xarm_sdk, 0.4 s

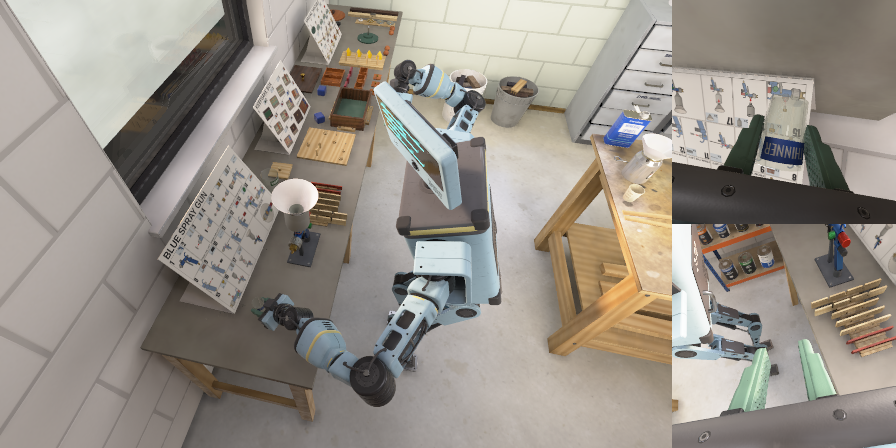R 262 -410 1165, 9 73 -67, 99 -11 1, 30. L 591 339 909, 79 -29 -54, 35 94 1, 40. Base. Camera 228 811 2079, 12 -59 -79, -98 -21 1
right.set_servo_cartesian([262.0, -409.8, 1165.3, 179.3, -47.6, 84.0])
right.set_gripper_position(231)
left.set_servo_cartesian([590.7, 338.5, 909.4, 179.2, 57.0, 158.8])
left.set_gripper_position(307)
base.move(0.0, 0.0, 0.0)

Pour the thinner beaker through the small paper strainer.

left.set_servo_cartesian([590.7, 338.6, 909.6, 179.2, 57.0, 158.8])
left.set_gripper_position(262)
base.move(4.1, 8.8, -0.4)
